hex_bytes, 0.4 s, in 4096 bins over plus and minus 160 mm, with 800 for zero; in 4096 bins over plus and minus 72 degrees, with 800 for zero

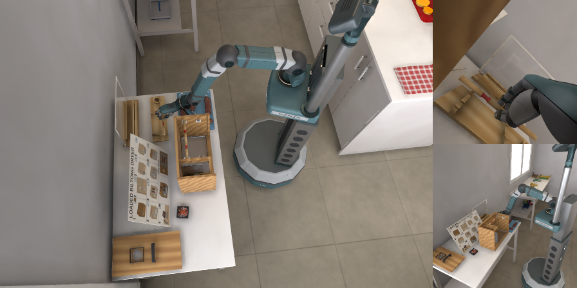R -286 1566 841, -41 91 -5, -90 -41 -13, 7, tips 15 35 124, 22 56 126, 5 57 125. Base. Camera 2426, 1 92 40, 100 -1 0

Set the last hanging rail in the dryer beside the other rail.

6B49354B18C276476CFFF800800800800800800800800800800800800
